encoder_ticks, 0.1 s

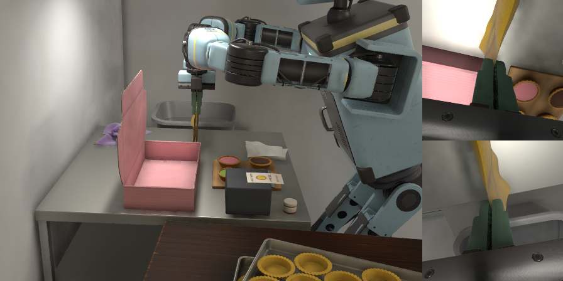R joints 117 38 -88 99 93 -94 -29, 511 -178 148, 0 -1 -100, 100 0 0, 2. L joints 120 14 -92 85 97 -90 -19, 512 21 149, 0 0 -100, -100 0 0, 2. Torso joints 433. Base. Camera 460 1450 580, 0 -94 -35, -100 -1 3
3378,2476,1048,3172,3105,980,1720,2,3415,2204,999,3012,3146,1024,1829,2,433,0,0,2048

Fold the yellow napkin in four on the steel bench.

3383,2459,1054,3127,3104,974,1698,0,3420,2189,1005,2961,3144,1013,1783,1,433,0,0,2048
